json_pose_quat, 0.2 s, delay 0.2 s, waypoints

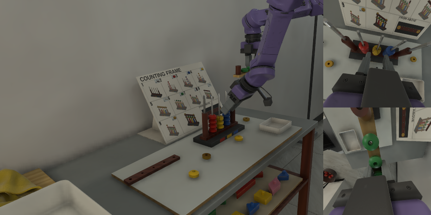R 562 -206 239, 0 0 -100, 99 -15 0, 27. L 557 46 133, 64 -10 -77, -15 -99 0, 38. Base. Camera 106 978 466, 62 -73 -29, -78 -62 -8
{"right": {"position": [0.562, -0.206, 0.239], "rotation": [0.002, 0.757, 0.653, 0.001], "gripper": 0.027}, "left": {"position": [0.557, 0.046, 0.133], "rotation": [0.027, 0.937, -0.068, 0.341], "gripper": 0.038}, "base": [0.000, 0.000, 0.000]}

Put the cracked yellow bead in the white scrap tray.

{"right": {"position": [0.561, -0.206, 0.239], "rotation": [0.000, 0.758, 0.653, -0.003], "gripper": 0.000}, "left": {"position": [0.565, 0.045, 0.139], "rotation": [0.024, 0.937, -0.070, 0.341]}, "base": [0.000, 0.000, 0.001]}
